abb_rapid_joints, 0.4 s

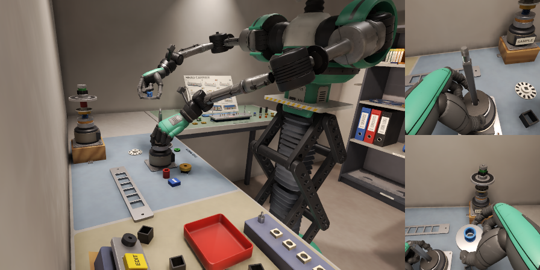R joints 81 82 -94 108 71 -27 66, 523 -300 245, 18 56 -81, 95 -31 0, 34, tips 14 14 124, 14 81 125, 6 45 63, -10 43 56, -22 42 51. L joints 72 1 -107 72 -155 53 -53, 523 -164 95, 13 -47 -87, -97 -26 0, 31, tips 15 -15 124, 15 -78 125, 6 -44 68, -9 -40 60, -21 -40 55. Torso joints 349. Base. Camera 798 660 408, -46 -83 -31, -88 47 5
T_ROB_R: MoveAbsJ [80.9,82.1,-94.3,108.4,71.2,-27.0,66.3], vmax, fine, tool0;
T_ROB_R: g_MoveTo 33.6;
T_ROB_R: Set_thumb [14.2,14.2,124.2];
T_ROB_R: Set_index [14.5,80.8,125.3];
T_ROB_R: Set_middle [6.4,44.9,63.1];
T_ROB_R: Set_ring [-10.0,43.3,55.6];
T_ROB_R: Set_little [-21.9,41.8,50.7];
T_ROB_L: MoveAbsJ [72.3,1.2,-106.7,71.5,-154.8,52.8,-52.6], vmax, fine, tool0;
T_ROB_L: g_MoveTo 31.0;
T_ROB_L: Set_thumb [15.1,-14.5,124.2];
T_ROB_L: Set_index [15.3,-77.5,125.3];
T_ROB_L: Set_middle [6.2,-43.6,68.0];
T_ROB_L: Set_ring [-9.5,-40.5,60.5];
T_ROB_L: Set_little [-21.1,-40.0,54.9];
Set_torso [349.3];
Set_base [0.0,0.0,0.0];

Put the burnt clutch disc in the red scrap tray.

T_ROB_R: MoveAbsJ [80.9,82.2,-94.2,108.6,71.1,-27.1,66.4], vmax, fine, tool0;
T_ROB_R: g_MoveTo 18.7;
T_ROB_R: Set_thumb [16.1,37.9,119.4];
T_ROB_R: Set_index [17.8,56.9,121.3];
T_ROB_R: Set_middle [6.4,45.0,63.1];
T_ROB_R: Set_ring [-10.3,42.7,55.7];
T_ROB_R: Set_little [-21.5,41.7,50.7];
T_ROB_L: MoveAbsJ [73.6,2.0,-106.1,73.6,-153.7,53.9,-53.1], vmax, fine, tool0;
T_ROB_L: g_MoveTo 16.3;
T_ROB_L: Set_thumb [16.2,-31.8,121.4];
T_ROB_L: Set_index [16.5,-59.5,122.3];
T_ROB_L: Set_middle [6.3,-44.6,65.0];
T_ROB_L: Set_ring [-9.6,-41.9,57.9];
T_ROB_L: Set_little [-21.3,-41.2,51.8];
Set_base [0.1,-0.1,0.0];
